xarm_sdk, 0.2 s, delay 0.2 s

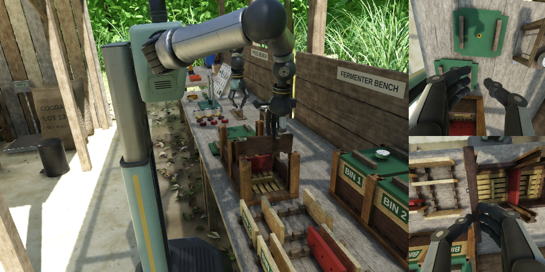R 436 -203 279, -8 5 -100, -9 99 6, 7, tips 0 -14 144, 23 11 147, 0 11 147, -23 11 146. L 405 433 218, 0 1 -100, 99 10 0, 24, tips 0 22 145, 23 -20 147, 0 -20 147, -23 -20 147. Base. Camera 152 -1165 690, 2 93 -38, 99 -6 -8
right.set_servo_cartesian([436.1, -202.5, 279.1, 176.4, -4.3, -174.5])
right.set_gripper_position(50)
right.move_thumb(0.0, -14.5, 144.3)
right.move_index(23.0, 10.5, 146.5)
right.move_middle(0.0, 10.7, 147.0)
right.move_ring(-23.0, 11.2, 146.1)
left.set_servo_cartesian([404.5, 432.9, 218.5, 179.8, -0.4, 95.9])
left.set_gripper_position(162)
left.move_thumb(0.0, 21.8, 144.9)
left.move_index(23.0, -19.8, 146.7)
left.move_middle(0.0, -19.8, 146.7)
left.move_ring(-23.0, -19.9, 146.8)
base.move(0.0, 0.0, 0.0)

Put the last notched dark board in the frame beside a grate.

right.set_servo_cartesian([441.0, -201.4, 258.1, 176.4, -4.4, -174.9])
right.set_gripper_position(0)
right.move_thumb(0.0, 14.2, 127.8)
right.move_index(23.0, -8.2, 137.6)
right.move_middle(0.0, -8.7, 137.6)
right.move_ring(-23.0, -4.0, 139.5)
left.set_servo_cartesian([404.7, 433.0, 218.3, 179.8, -0.5, 95.9])
left.set_gripper_position(159)
left.move_thumb(0.0, 21.7, 144.9)
left.move_index(23.0, -20.6, 146.8)
left.move_middle(0.0, -20.6, 146.8)
left.move_ring(-23.0, -20.6, 146.8)
base.move(0.1, -0.1, 0.0)
